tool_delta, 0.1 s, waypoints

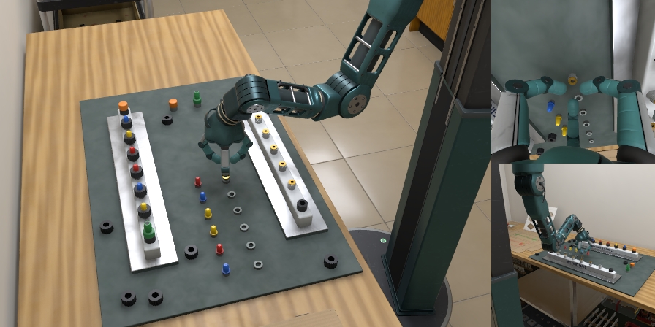R -46 886 1005, 0 100 0, 87 0 -48, 24, tips 0 -20 136, 18 10 136, -18 10 137. Base. Camera 1804, 0 66 75, 100 0 0

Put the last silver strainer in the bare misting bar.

R498501502500499500500i500500500m500500500 B500500500
